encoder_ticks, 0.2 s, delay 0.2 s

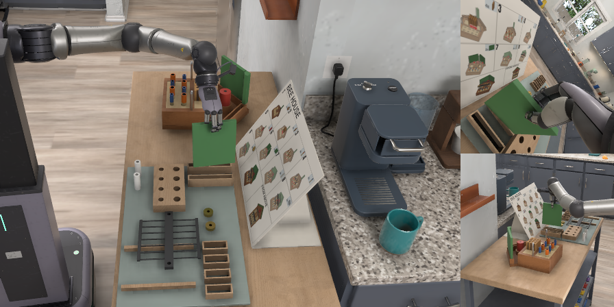R joints 69 67 -85 80 80 -69 33, -180 -631 1025, -4 0 -100, -100 -3 4, 7, tips 13 29 104, 20 49 105, 6 48 105, -8 36 46. Torso joints 798. Base. Camera -1289 -402 1897, 74 -19 -65, -19 -98 6
2829,2814,1080,2960,2962,1258,2423,7,13,29,104,20,49,105,6,48,105,-8,36,46,798,0,0,2048

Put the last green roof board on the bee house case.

2824,2645,1008,3022,3014,1264,2367,0,14,43,100,19,43,102,5,41,101,-8,36,47,799,0,0,2048
